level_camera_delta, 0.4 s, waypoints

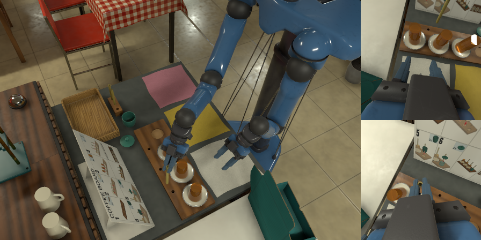R -18 1145 602, -29 79 -55, -89 0 46, 11. L 206 1178 654, -59 74 -32, -47 0 88, 51. Base. Camera 2130, 2 81 59, 100 -3 0

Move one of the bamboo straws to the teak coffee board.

R523538472500497500497 L500500500501501499500 B500500500
